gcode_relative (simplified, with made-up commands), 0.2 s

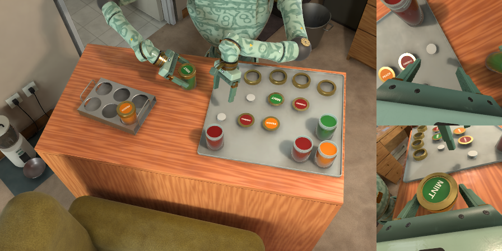R 491 -99 66, -1 81 -59, 100 1 0, 93. L 579 68 97, 30 -10 -95, -67 -73 -13, 88. Base. Camera 1493 249 1297, -51 -20 -84, -23 97 -9

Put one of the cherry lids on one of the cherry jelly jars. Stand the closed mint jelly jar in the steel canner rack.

T1 G91 G1 X0.7 Y0.5 Z8.4 A-15.2 B-0.1 C-7.4 S93.4
T2 G91 G1 X21.1 Y43.9 Z-13.3 A-5.3 B-3.4 C16.6 S83.9
